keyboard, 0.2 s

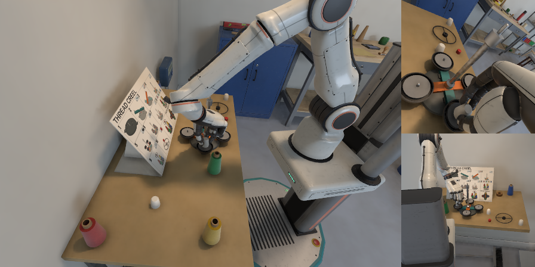R 66 580 614, 3 100 0, 71 -2 70, 19, tips 22 45 176, 33 85 178, 8 85 178, -14 61 80, -31 60 72. Base. Camera 666, 5 66 75, 100 -8 0

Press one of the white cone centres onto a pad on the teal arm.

> f5 x15
